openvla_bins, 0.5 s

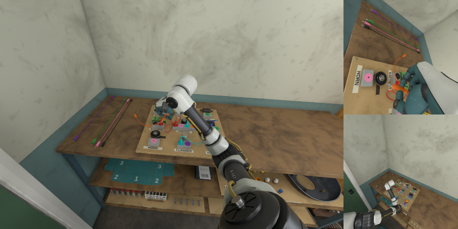R -31 17 643, 8 73 68, -82 -34 46, 1, tips 19 35 106, 19 57 108, 6 45 63, -10 43 56, -22 42 51. Base. Head -41 34. Camera 561, 4 -80 -60

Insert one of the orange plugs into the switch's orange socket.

194 114 184 168 192 132 2 129 133 125 129 124 125 128 128 128 128 128 128 128 128 128 128 128 128 128 128
